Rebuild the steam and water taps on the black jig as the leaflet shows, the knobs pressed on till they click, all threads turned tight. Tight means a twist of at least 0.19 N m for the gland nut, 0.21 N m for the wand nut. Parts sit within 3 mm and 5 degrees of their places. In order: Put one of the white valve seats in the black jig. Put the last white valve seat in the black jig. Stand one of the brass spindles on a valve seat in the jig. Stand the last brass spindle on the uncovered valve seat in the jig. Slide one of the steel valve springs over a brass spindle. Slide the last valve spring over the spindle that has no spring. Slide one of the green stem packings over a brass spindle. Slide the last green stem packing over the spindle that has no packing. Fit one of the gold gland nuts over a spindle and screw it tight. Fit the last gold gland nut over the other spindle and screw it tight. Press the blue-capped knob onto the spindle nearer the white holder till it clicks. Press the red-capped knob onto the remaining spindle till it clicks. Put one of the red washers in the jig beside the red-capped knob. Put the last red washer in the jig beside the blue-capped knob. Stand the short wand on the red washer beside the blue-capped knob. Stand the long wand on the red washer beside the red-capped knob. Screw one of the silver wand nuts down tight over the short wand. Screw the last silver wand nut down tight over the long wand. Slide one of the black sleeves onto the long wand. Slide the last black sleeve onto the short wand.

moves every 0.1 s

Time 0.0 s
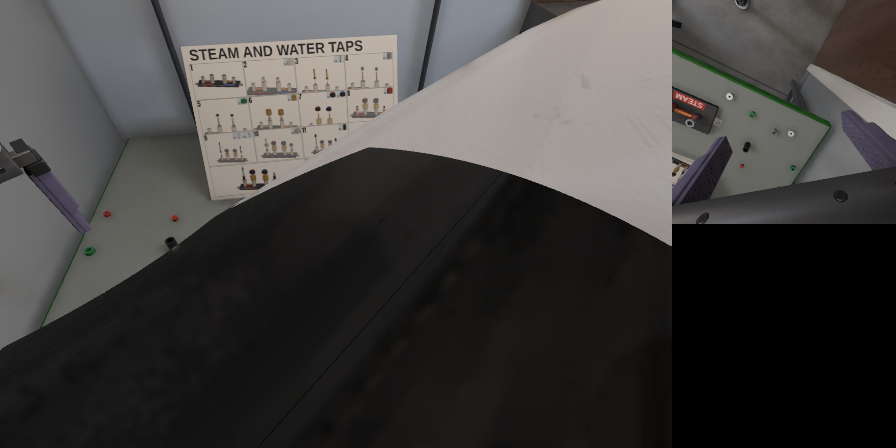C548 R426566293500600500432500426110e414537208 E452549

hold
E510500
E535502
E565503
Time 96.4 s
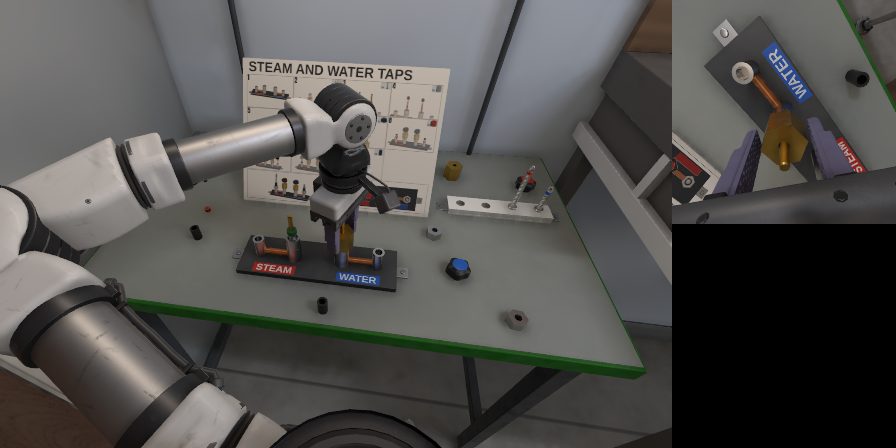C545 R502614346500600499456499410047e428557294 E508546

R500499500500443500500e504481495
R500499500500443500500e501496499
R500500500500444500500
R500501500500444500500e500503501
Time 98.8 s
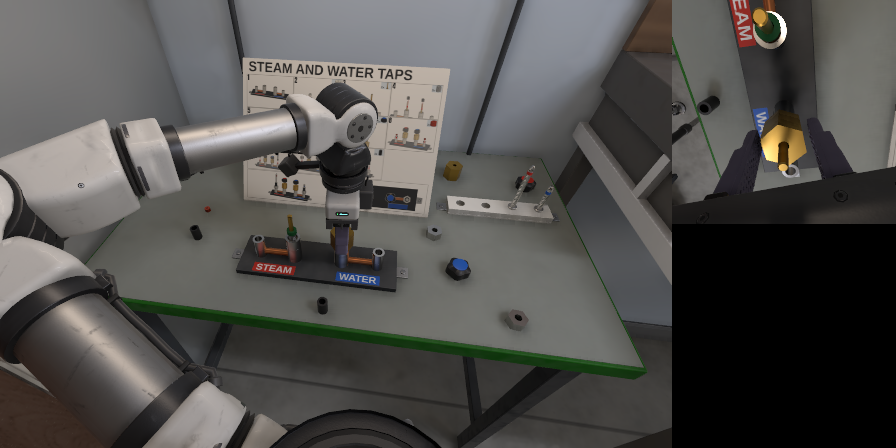C545 R502613346500600499505501600039e430550292 E508546

hold
R500500500
R500500500500504500500
R500500500500522500500e497512503
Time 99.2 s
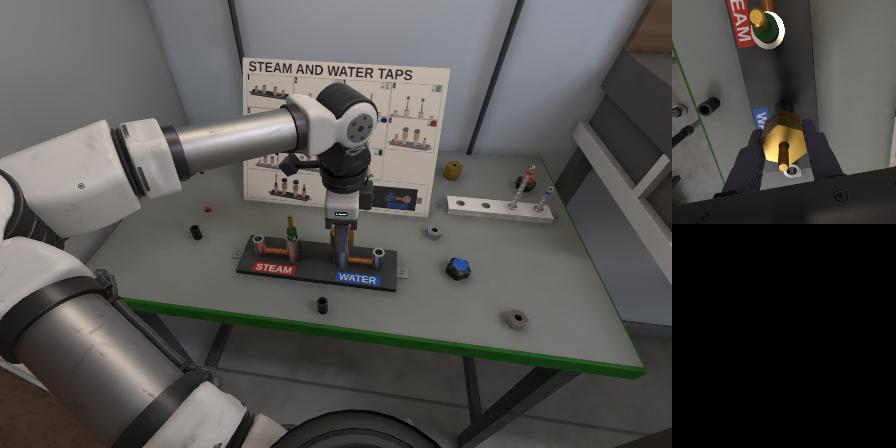C545 R502613346500600499510501599036e430550292 E508546

R500500500500543500490
R500500500500553500500
R500500500500554500500
R500500500500554500500
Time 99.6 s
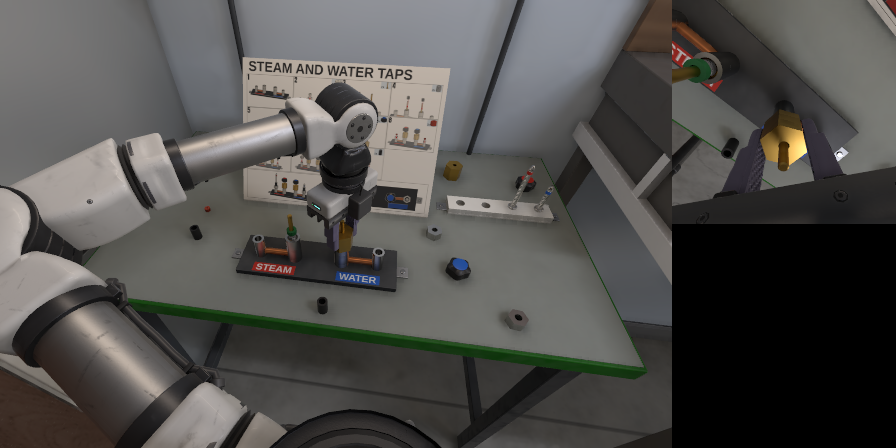C545 R502613346500600500576501565036e428558294 E508546

R500500500500555500500
R500500500500555500500e498519505
R500500500500555500500
R500500500500554500500
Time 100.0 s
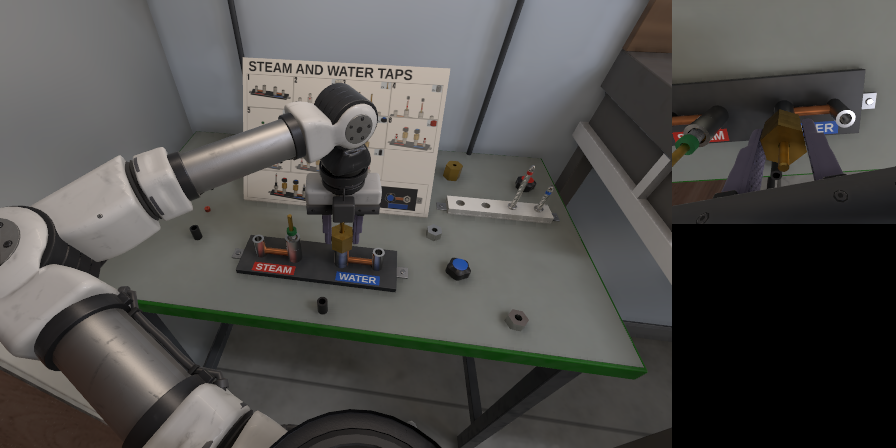C545 R502613346500600500599500490036e427565296 E508546

R500500500500554500500
R500500500500555500500e500504501
R500500500500555500500e500497499
R500500500500555500500
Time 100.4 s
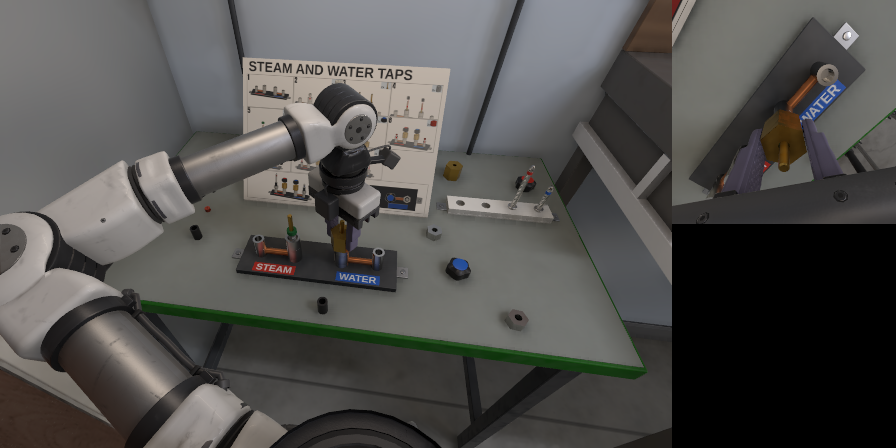C545 R502613346500600500562500421036e427567296 E508546

R500500500500555500500e499507501
R500500500500555500500e500496499
R500500500500554500500
R500500500500554500500
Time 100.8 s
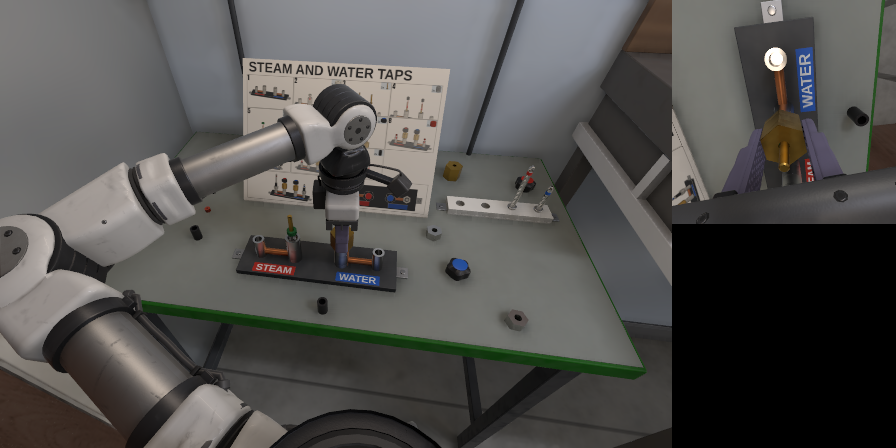C545 R502614346500600500486500401036e427568297 E508546

R500500500500555500500e500497499
R500500500500555500500
R500500500500555500500
R500500500500555500500e500500500
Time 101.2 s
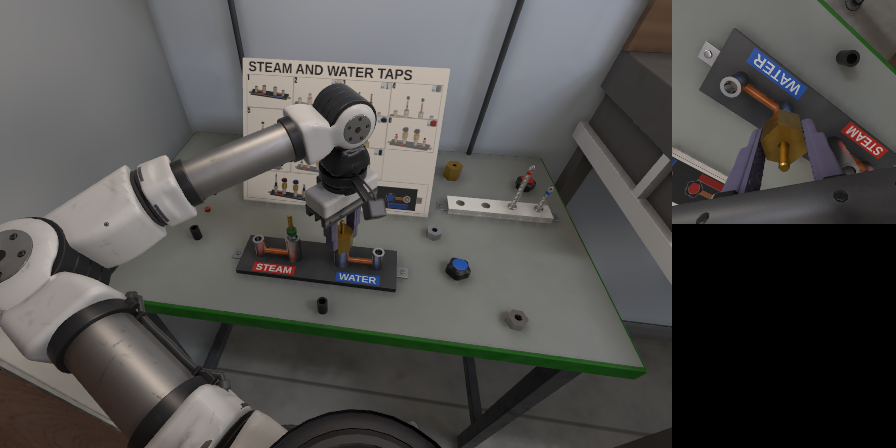C545 R502614346500600499419500442036e427570297 E508546

R500500500500555500500e500491498
R500500500500554500500
R500500500500554500500e501504502
R500500500500555500500e500496499
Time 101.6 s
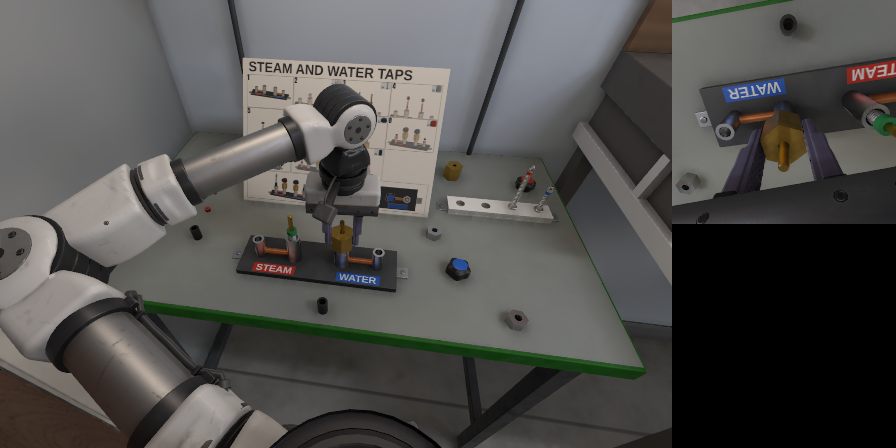C545 R502614346500600499402500518036e427569297 E508546

R500500500500551500500
R500500500500532500500
R500500500500513500500
hold
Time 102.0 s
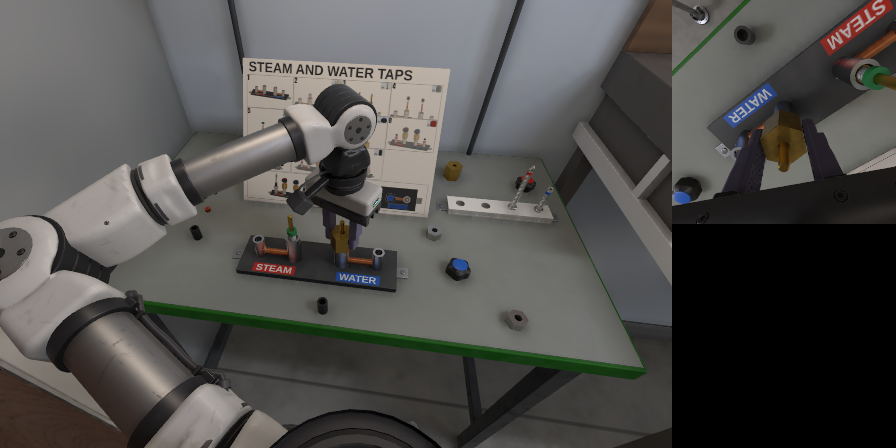C545 R502614346500600499416500555036e427569297 E508546

hold
R500500500500499500511
hold
hold
hold
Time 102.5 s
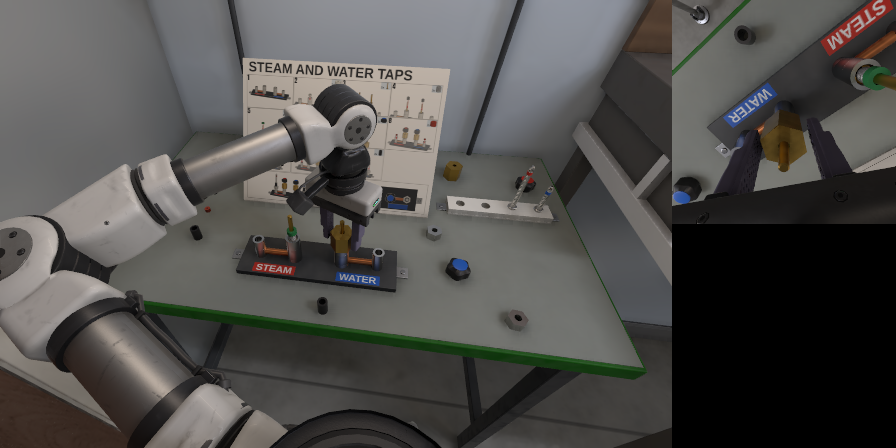C545 R502614346500600499416500554047e427569297 E508546

R500500500500496500500
R500500500500477500500
R500500500500456500500
R500500500500446500500e501482495
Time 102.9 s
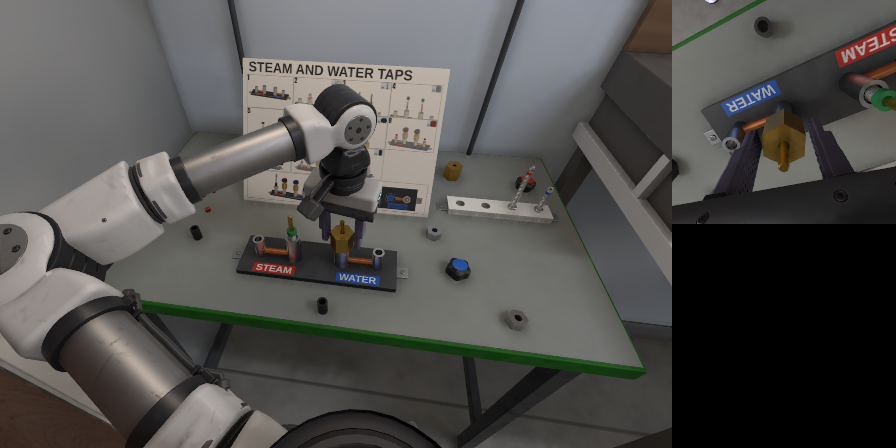C545 R502614346500600499403500524047e427567296 E508546

R500500500500444500500
R500500500500443500500
R500500500500443500500
R500500500500444500500
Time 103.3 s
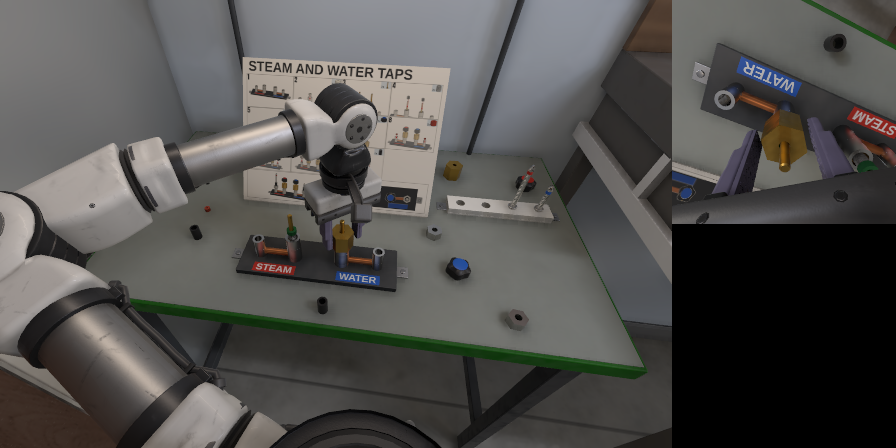C545 R502614346500600499417500444047e428559294 E508546

R500500500500444500500
R500499500500443500500
R500500500500443500500e501494498
R500500500500444500500
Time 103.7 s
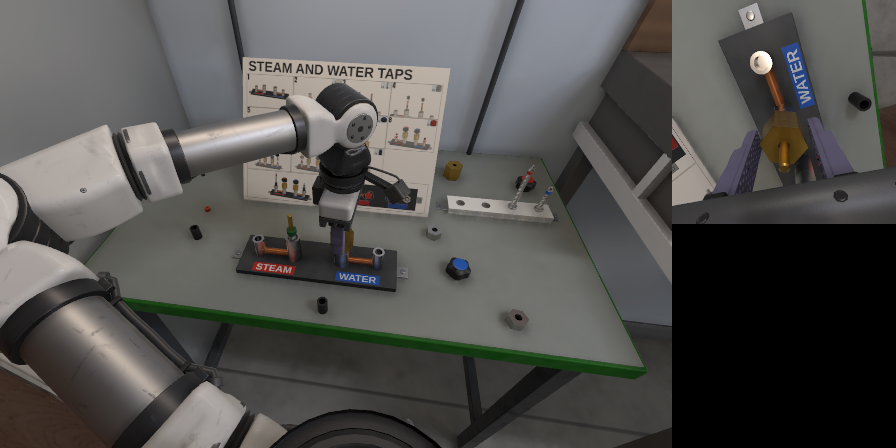C545 R502614346500600499486499401047e429552293 E508546

R500500500500444500500e499501500
R500499500501443500500e499502500
R500500500501443500500e499500499
R500500500500443500500e499502500
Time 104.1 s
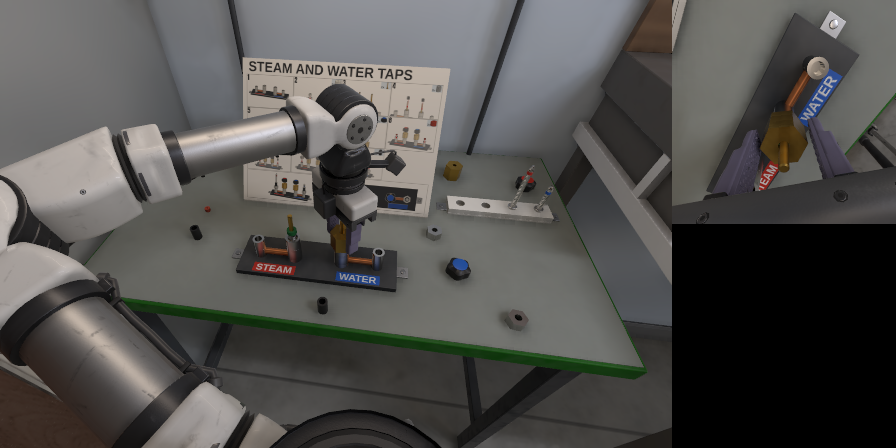C545 R502614346500600500564500423047e429552292 E508546

R500500500500444500500
R500500500500444500500e500502501
R500500500500443500500e499501500
R500500500500443500500e499503501
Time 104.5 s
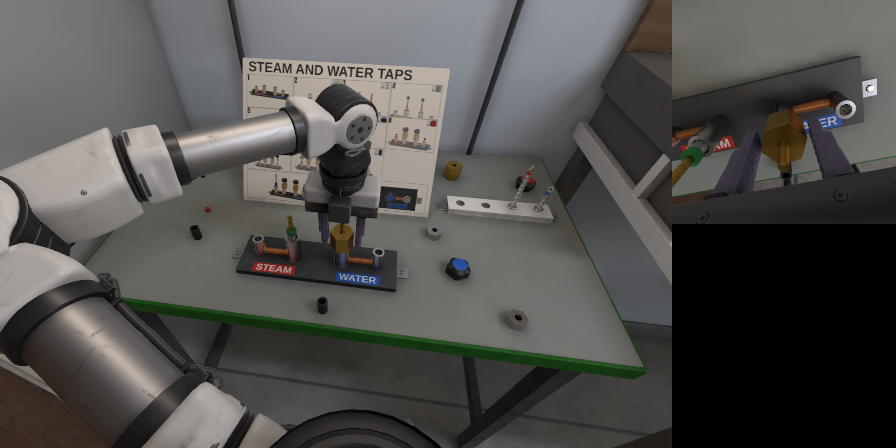C545 R502614346500600500600500495047e429553292 E508546

R500500500500443500500e500501500
R501500500500444500500e501498500
R500500500500444500500e500500500
R500500500500443500500e500497499
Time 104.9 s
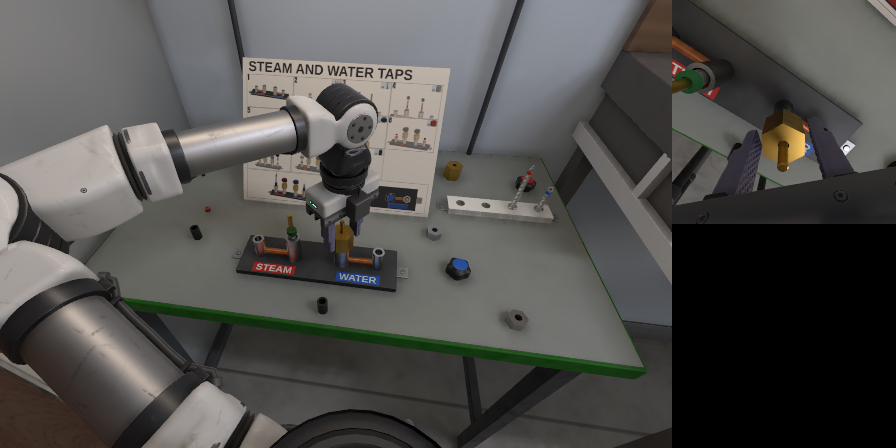C545 R502614346500600499571501571047e429552293 E508546

R500500500500445500500e499504501
R500500500500454500500e499504501
R500500500500466500500
R500500500500481500500
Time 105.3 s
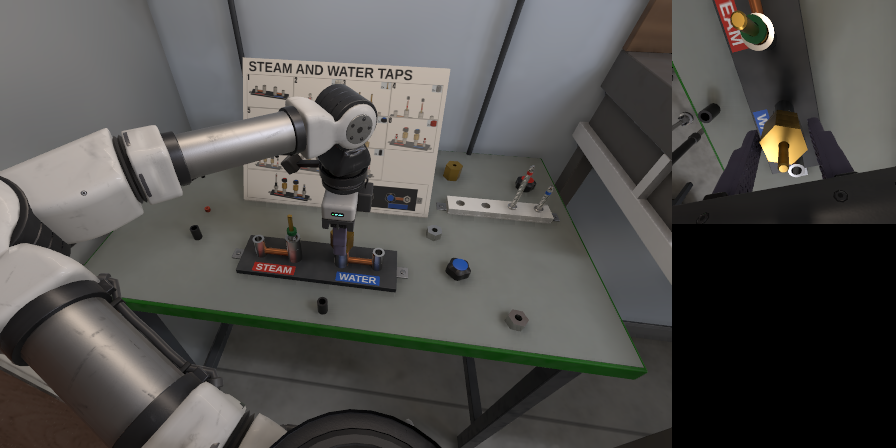C545 R502614346500600499511501599047e429552292 E508546

R500500500
hold
R500500500500500501482
R500500500
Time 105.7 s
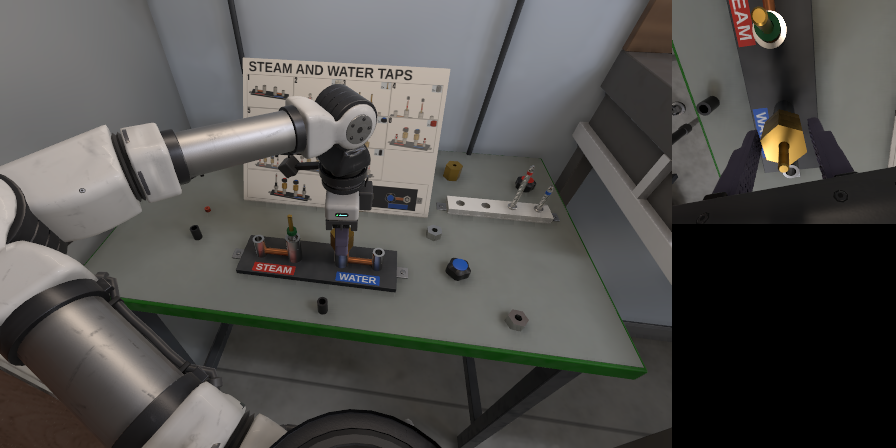C545 R502614346500600499505501600047e429552292 E508546

hold
hold
hold
hold
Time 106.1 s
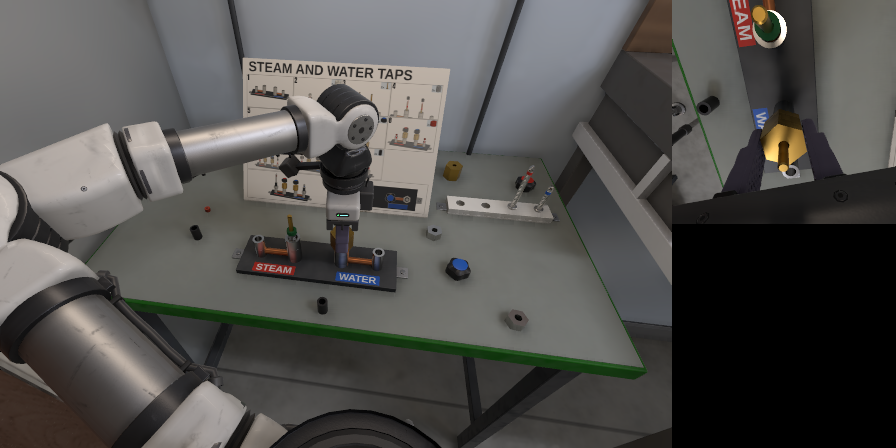C545 R502614346499600499505501600036e429551292 E508546

R500500500500504500500
R500500500500523500490
R500500500500542500500e496517504
R500500500500552500500
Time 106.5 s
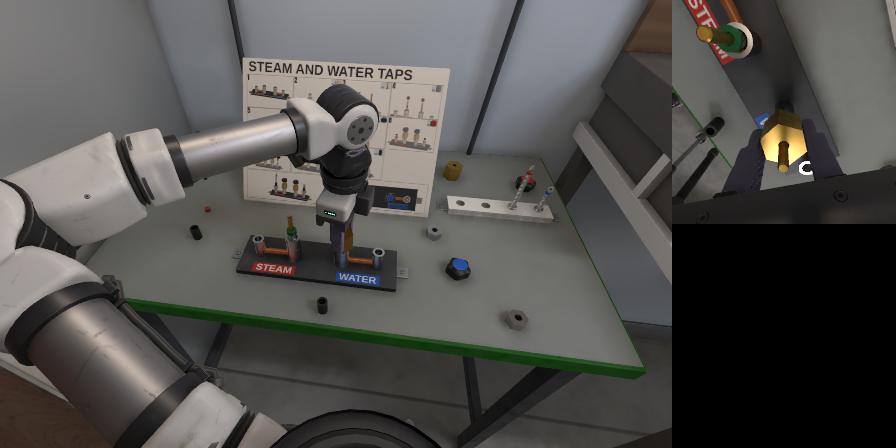C545 R502614346499600500545501589036e429555293 E508546

R500500500500554500500
R500500500500555500500
R500500500500555500500
R500500500500554500500e499518505
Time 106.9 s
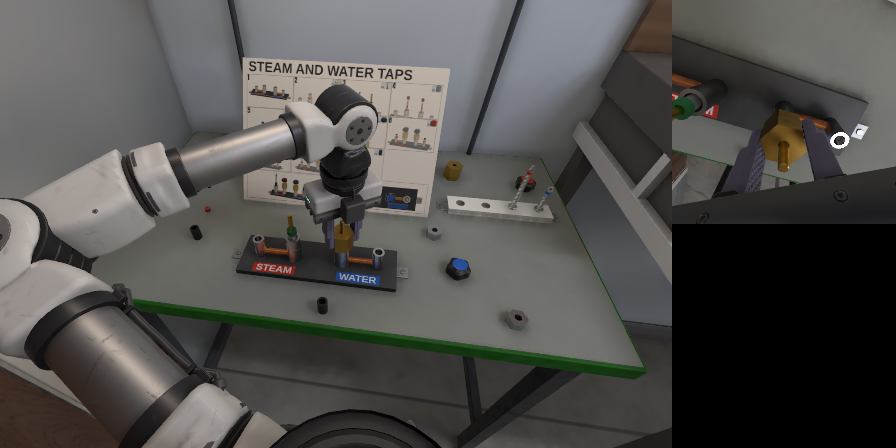C545 R502614346500600500595500530036e427562295 E508546

R500500500499554500500
R500500500499555500500
R500500500500555500500
R500500500500555500500e500500500
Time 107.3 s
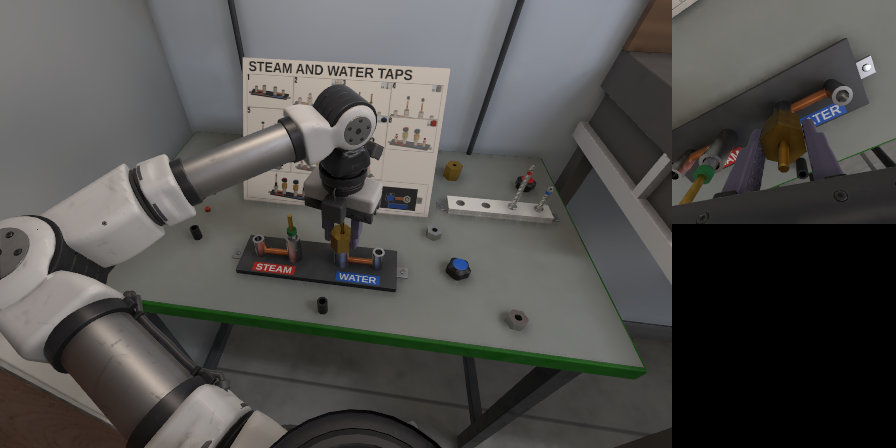C545 R502614346500600500588500452036e427569296 E508546

R500500500500554500500
R500500500500554500500
R500500500500555500500e501498500
R500500500500555500500e501493499
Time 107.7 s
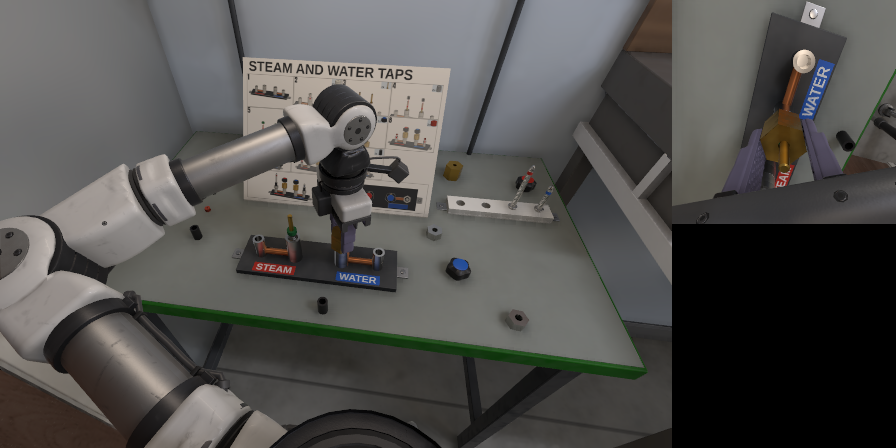C545 R502614346500600500526500403036e427569296 E508546

R500500500500554500500
R500500500500555500500e501504502
R500500500500555500500e501493499
R500500500500554500500
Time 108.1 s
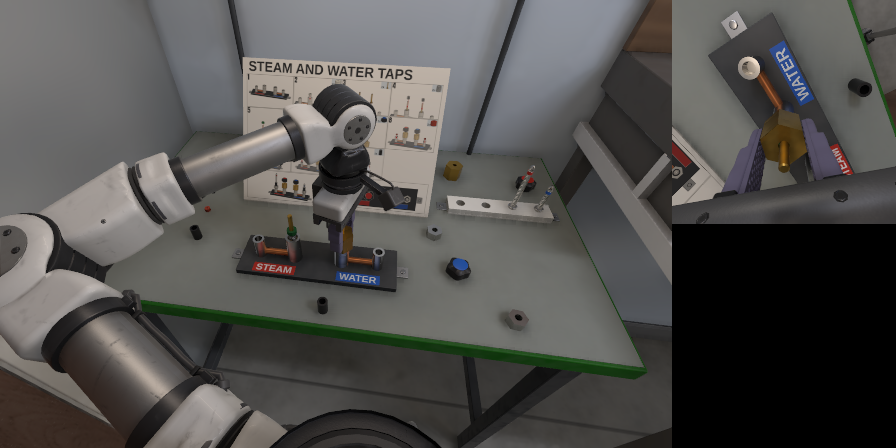C545 R502614346500600499449500414036e427568296 E508546

R500500500500554500500
R500500500500555500500e501496500
R500500499500555500500
R500500499500555500500
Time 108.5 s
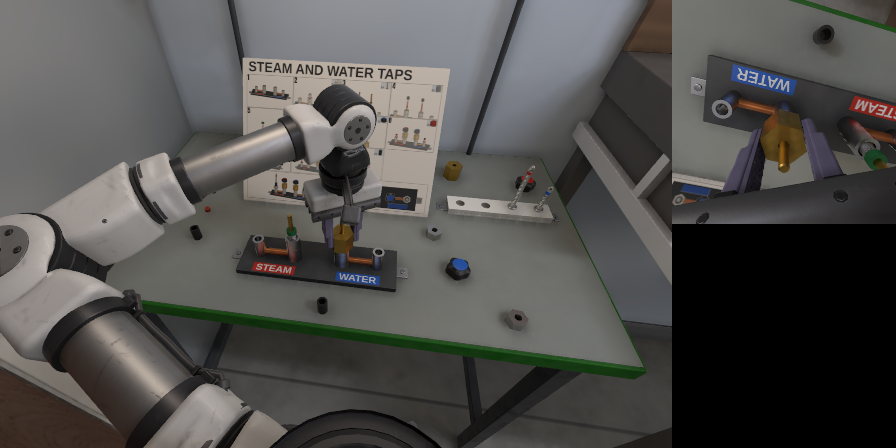C545 R502614346500600499403500477036e427568297 E508546

R500500499500555500500e501505502
R500500499500554500500e500493498
R500500499500551500500
R500500499500532500500
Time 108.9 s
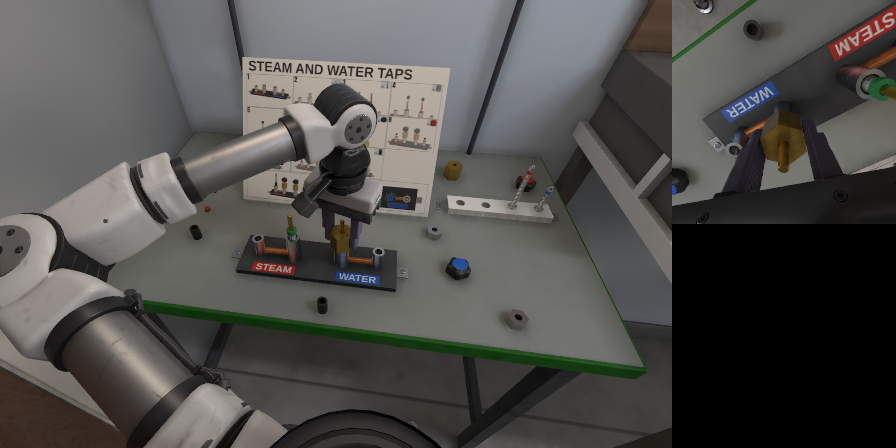C545 R502614346500600499413500550036e427568297 E508546

R500500499500512500500
hold
hold
R500500499500500500511
hold
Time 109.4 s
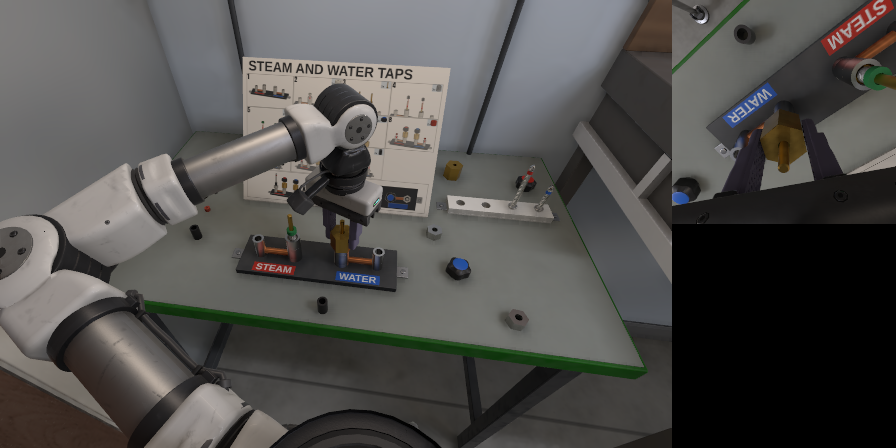C545 R502614346500600499416500554036e427569297 E508546

hold
hold
R500500501500495500500
R500500501500476500500
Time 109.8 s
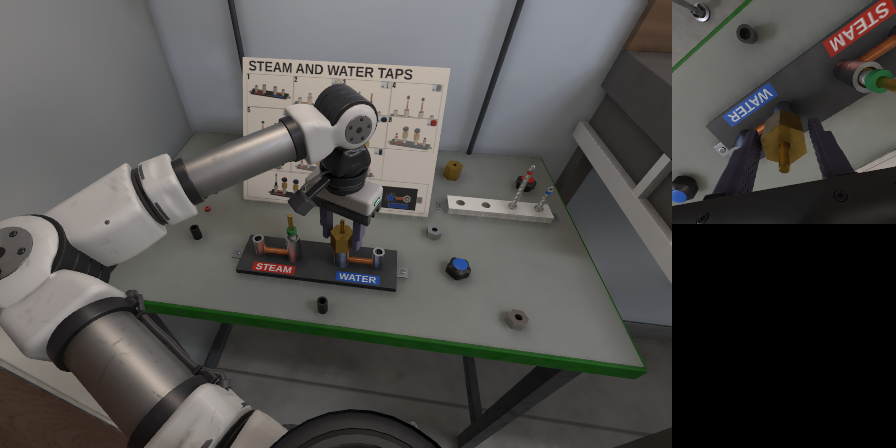C545 R502614346500600499412500548047e427569297 E508546

R500500500500456500500
R500500499500446500500
R500500500500444500500e500481494
R500500500500443500500
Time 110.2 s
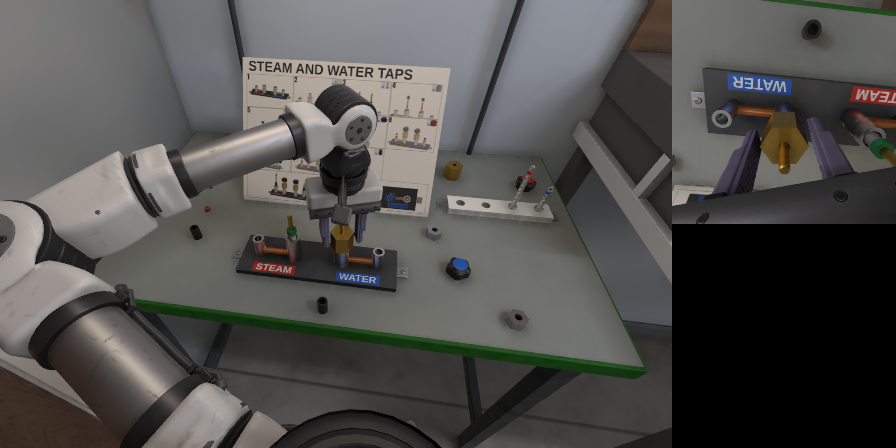C545 R502614346500600499404500472047e427563295 E508546

R500499500500443500500
R500500500500443500500
R500500500500444500500
R500500500500444500500
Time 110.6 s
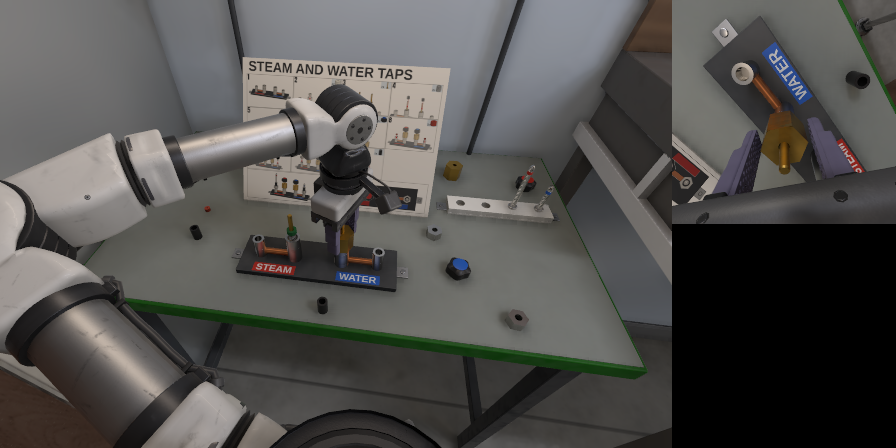C545 R502614346500600499456499410047e429555293 E508546

R500500500500443500500e501491497
R500500500500443500500e500498499
R500500501501444500500e500498499
R500500500501444500500e499501499
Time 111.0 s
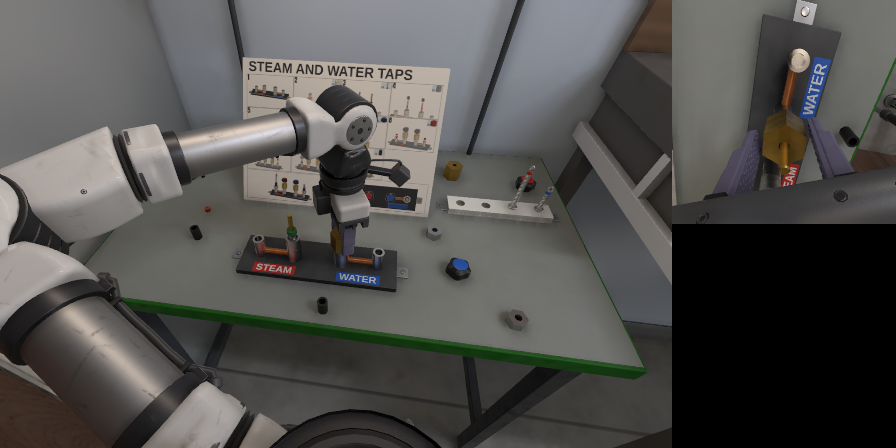C545 R502614346500600500537500407047e429552292 E508546

R500500500500443500500
R500500500500443500500e500504502
R500499500500443500500
R500500500500444500500e499502500
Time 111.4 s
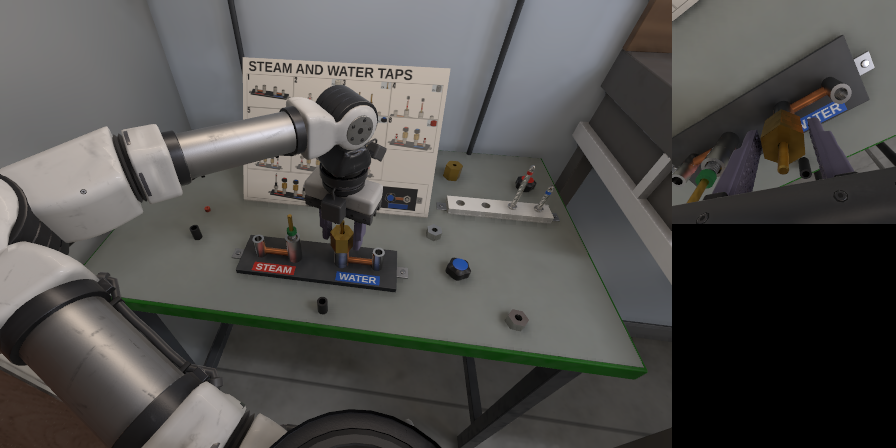C546 R502614346500600500594500466047e429552292 E508546

R500500500500444500500e499502500
R500500500500443500500
R500500500500443500500e500499500
R500500500500443500500e500500500
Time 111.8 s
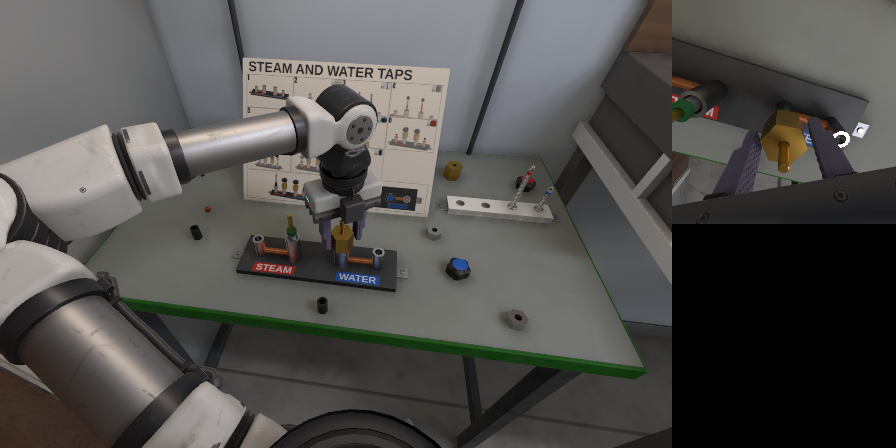C545 R502614346500600499588500547047e429552292 E508546

R500501500500444500500e500502501
R500500500500444500500e500500500
R500499500500445500500e501496499
R500500500500454500500e499504501
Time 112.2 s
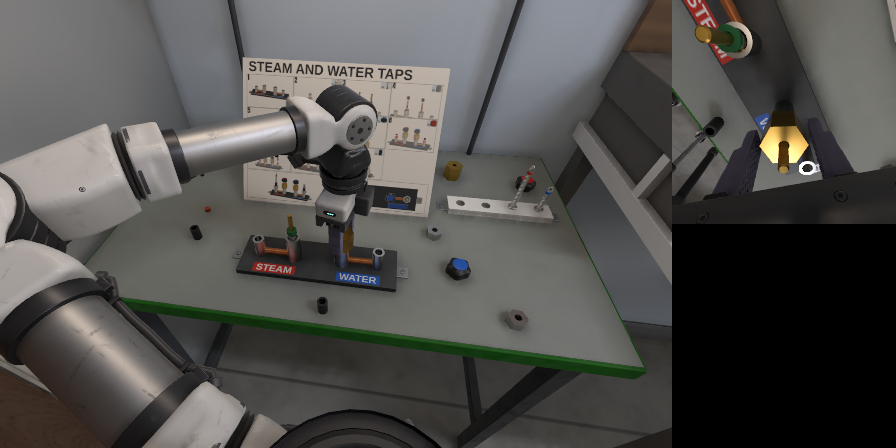C545 R502614346500600499527501596047e429551292 E508546

R500500500500466500500e499506502
R500500500500481500500
hold
R500500500500499500500
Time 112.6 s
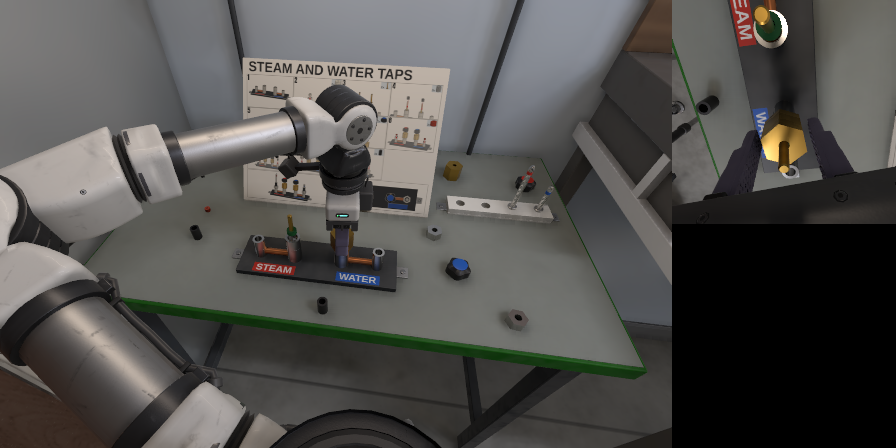C545 R502614346500600500504500600047e429552292 E508546

R500500500500500500482
hold
R500500500
hold
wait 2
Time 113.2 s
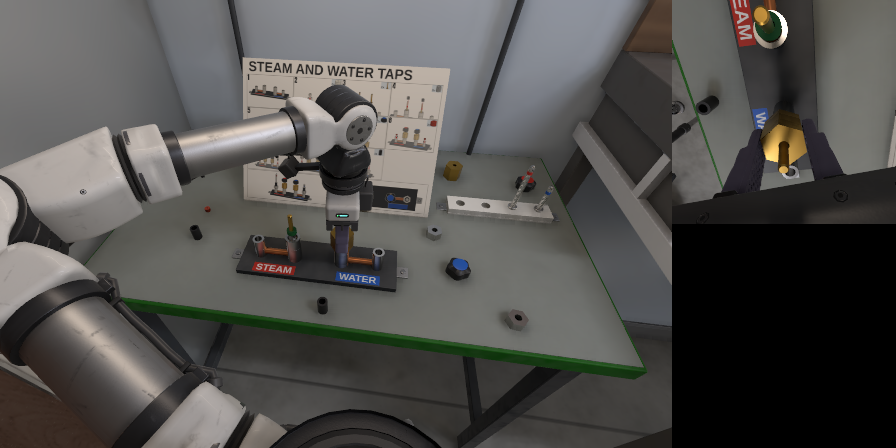C545 R502614346500600500504500600036e429552292 E508546

R500500500500504500500
R500500500500522500500
R500500500500542500490
R500500500500552500500e497520506
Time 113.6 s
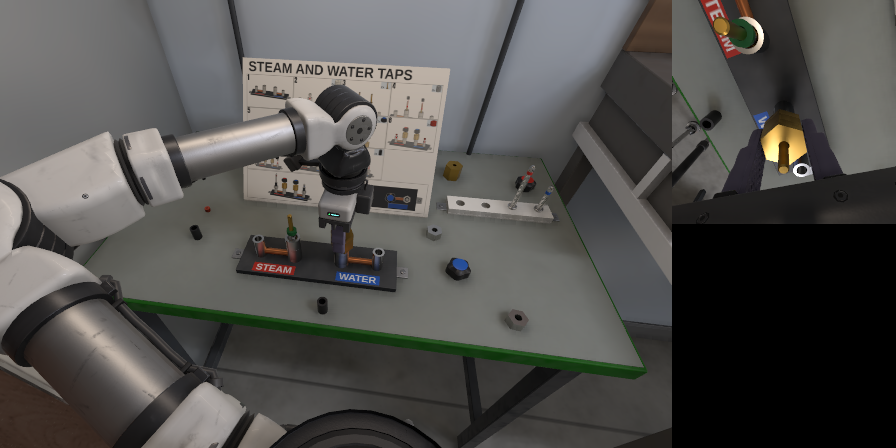C545 R502614346500600500535500594036e428555293 E508546

R500500500500554500500
R500500500500554500500
R500500500500554500500
R500500500500554500500
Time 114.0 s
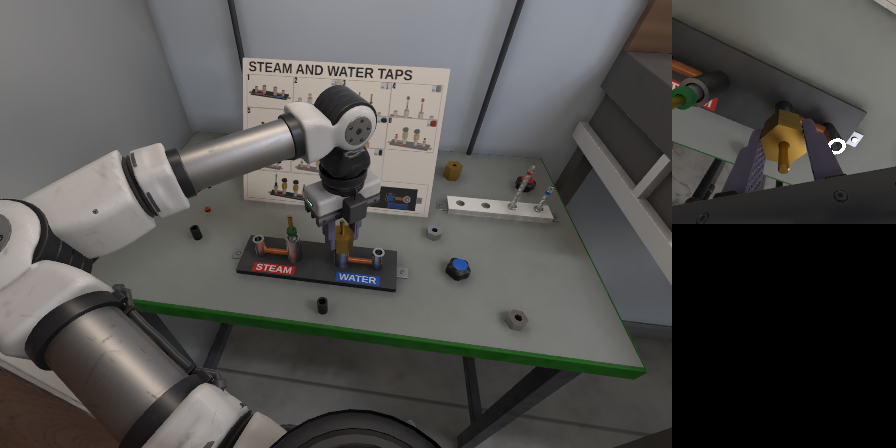C545 R502614346500600500591500541036e427563295 E508546

R500500500500554500500
R500500500500554500500e500517505
R500500500500554500500
R500500500500554500500e500500500
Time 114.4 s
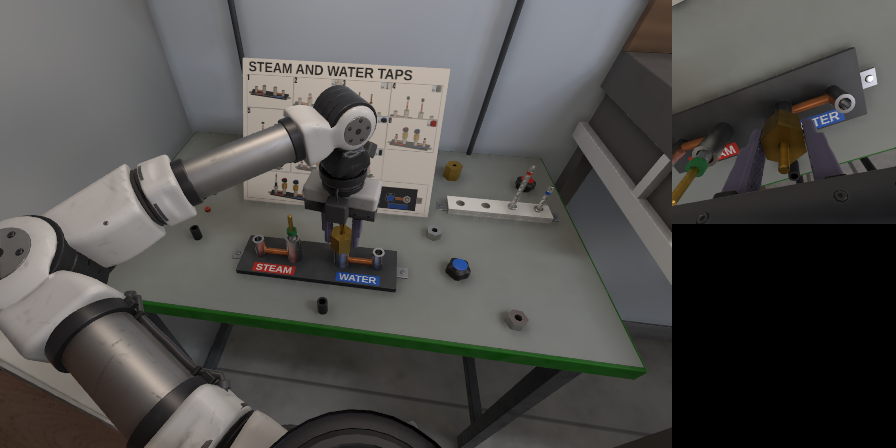C545 R502614346500600499593500463036e427570297 E508546

R500500500500554500500
R500500500500554500500
R500500500500554500500e500504501
R500500500500554500500e500492498
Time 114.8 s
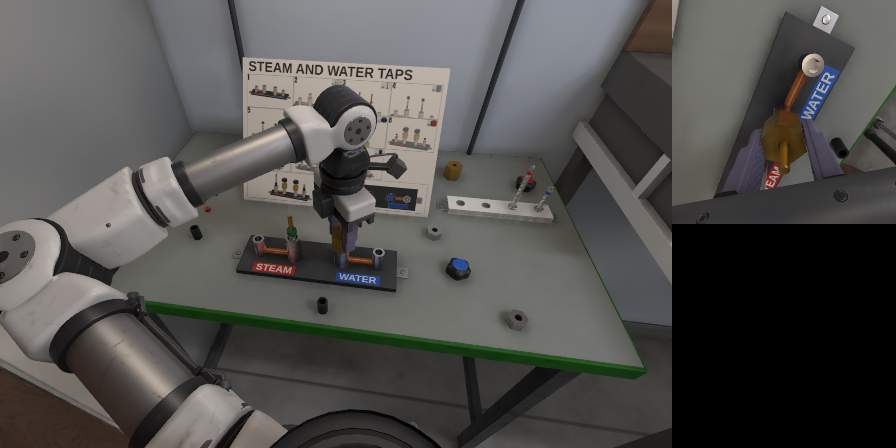C545 R502614346500600499539499408036e427570297 E508546

R500500500500554500500
R500500500500554500500
R500500500500554500500e500496499
R500500500500554500500e500492498
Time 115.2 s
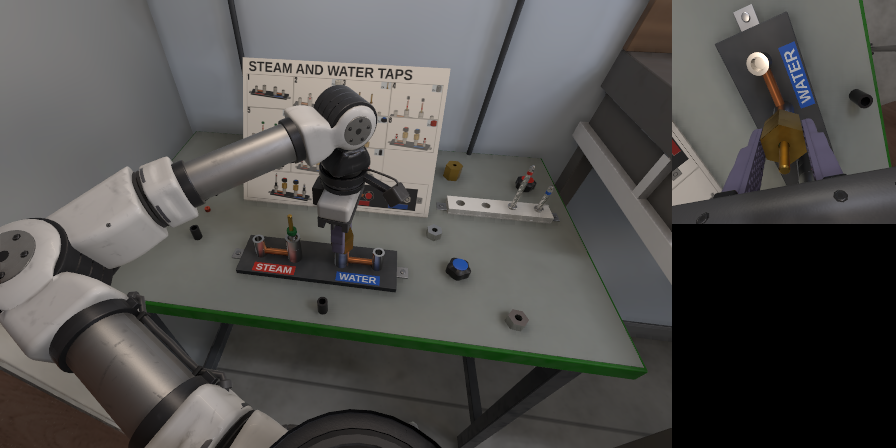C546 R502614346500600499462499408036e427569297 E508546

R500500500500554500500
R500500500500554500500e500500500
R500500500500553500500e500496499
R500500500500546500500
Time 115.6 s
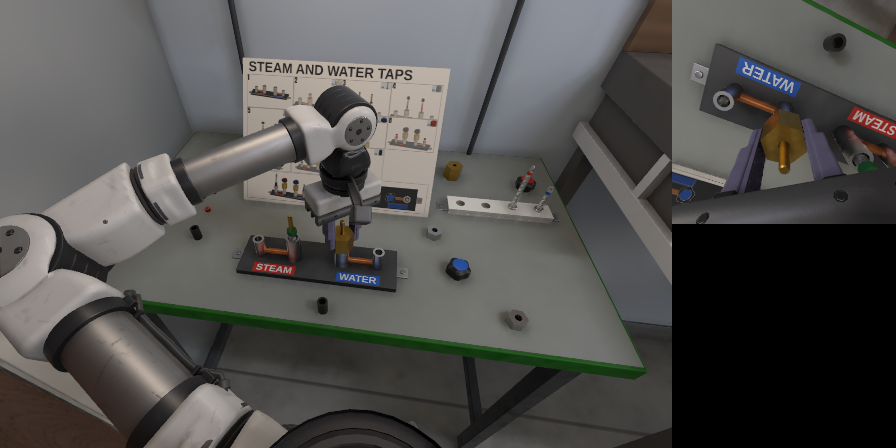C545 R502614346500600499407500462036e427568297 E508546

R500500500500538500500
R500500500500532500500
R500500500500528500500e499503500
R500500500500525500500e500489497
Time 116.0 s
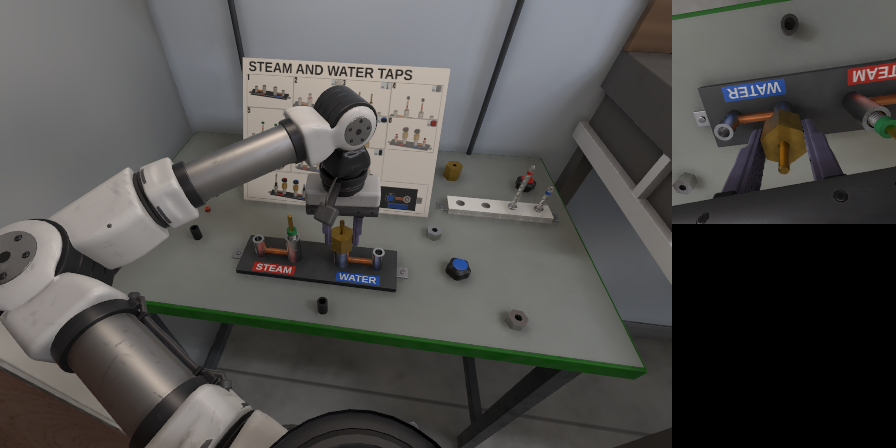C545 R502614346500600499401500511036e427571297 E508546

R500500500500522500500e500486496
R500500500500518500500
R500500500500515500500
R500500500500509500500
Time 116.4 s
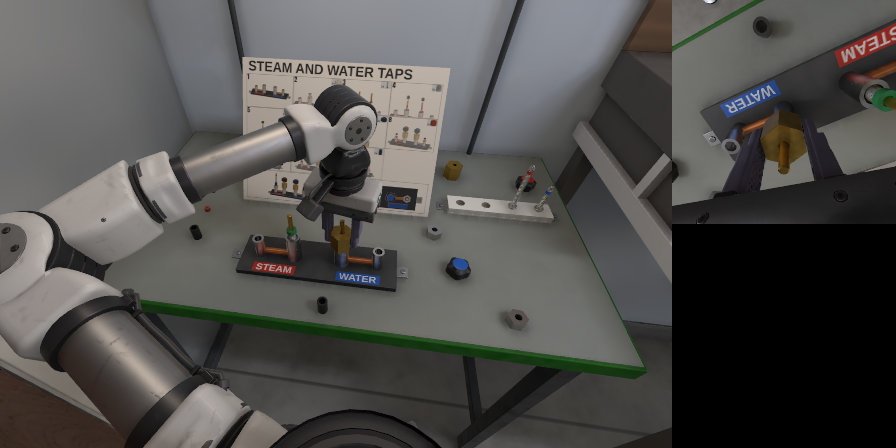C545 R502614346500600500407500537036e427567296 E508546

hold
hold
R500500500500500500500
R500500500500499500511
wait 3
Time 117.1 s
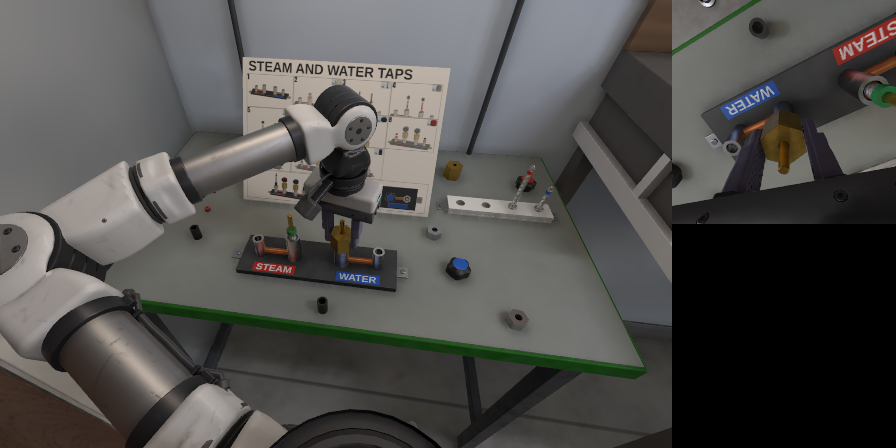C545 R502614346500600500408500538036e427568296 E508546

hold
hold
R500498500
R500489500
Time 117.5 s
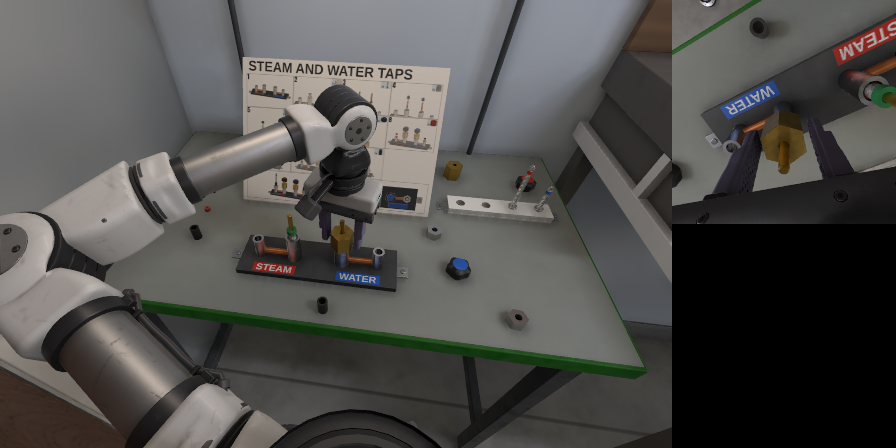C545 R502614346500600500407500538047e427567296 E508546

R500477500
R501463500
R506456502500499500505
R521465511501495500500
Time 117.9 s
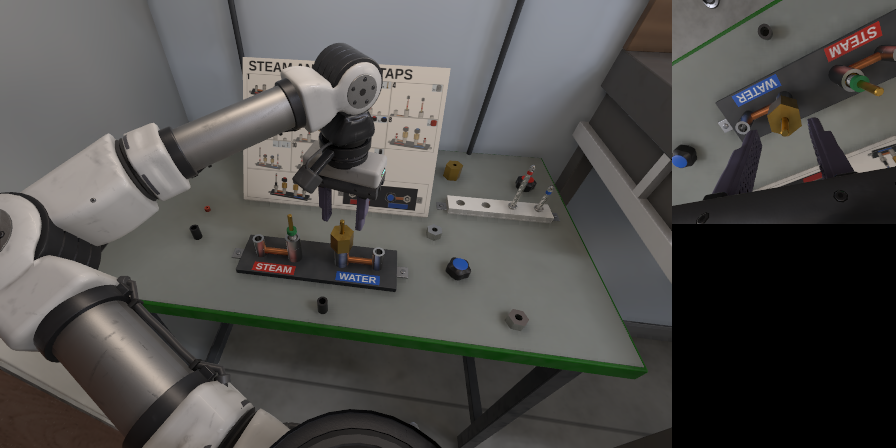C545 R503600346500600500407500537047e429560297 E508546

R536480519501491499500
R546495524502488499500
R548503525503487499500
R548506525503487499500
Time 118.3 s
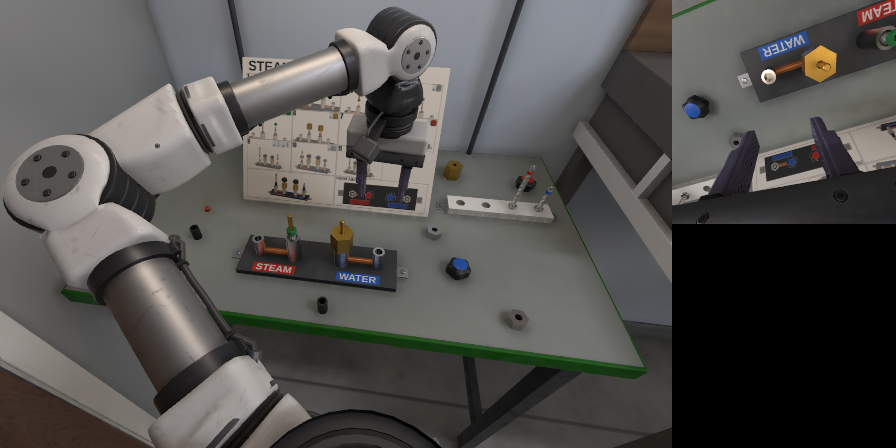C545 R521595355500600502402500522052e443554310 E508546

R547508525503487499500
R547509526503487500500
R548509526503487500500
R548508525503488500500
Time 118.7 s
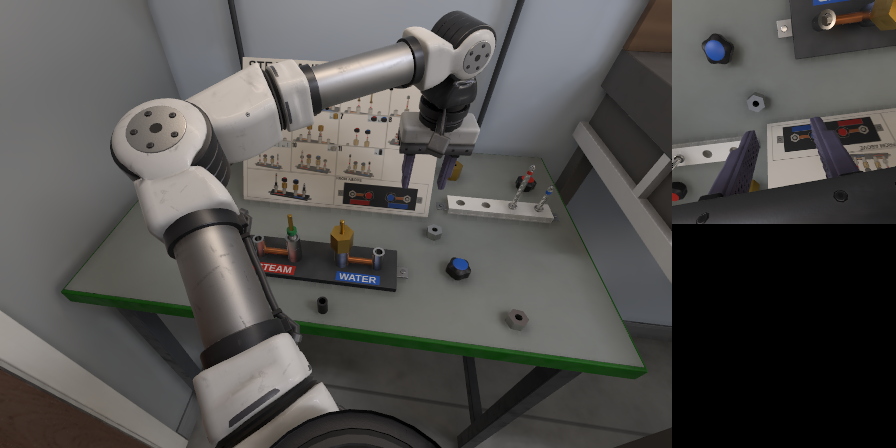C545 R541598366500600506400500503052e461552322 E508546

R547508525503488500500
R547509526504487500500
R547509527504487500500
R545509529504486500500
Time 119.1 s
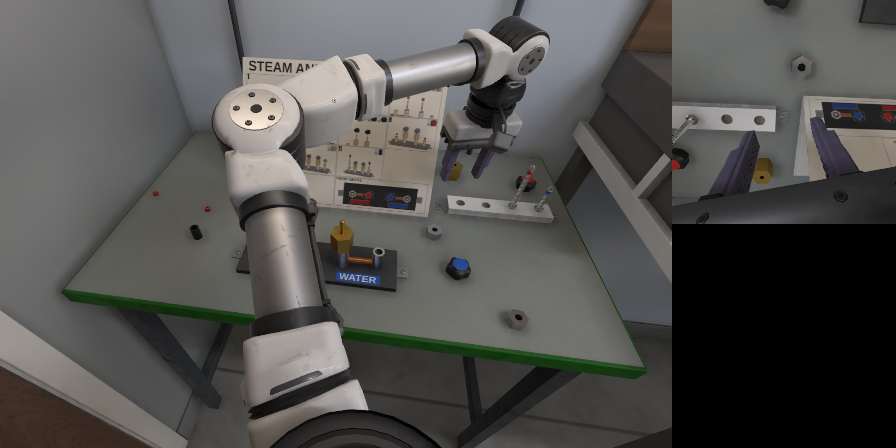C545 R561602377498599510401499484052e482552330 E508546

R541509533504485500500
R534510539504485501500
R525511545504485501500
R510511549503486501500
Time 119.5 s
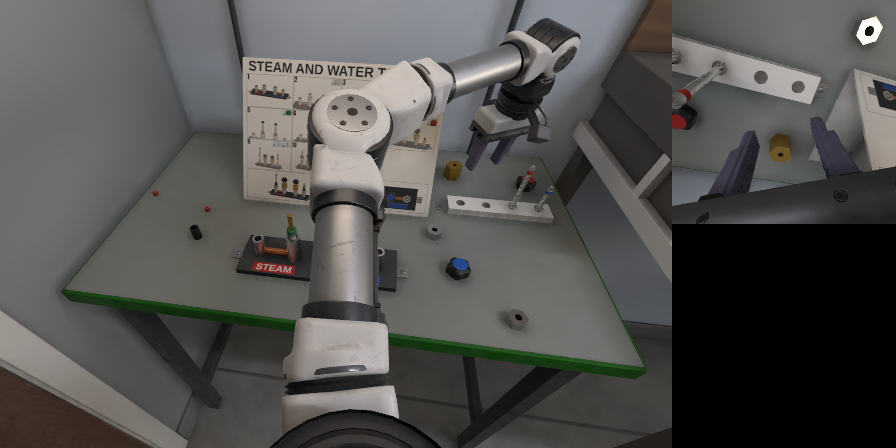C545 R576605393494599514407500463052e505556334 E508546

R496511551503487501500
R488514548503488501500
R487518543503489501500
R489522530502493501500
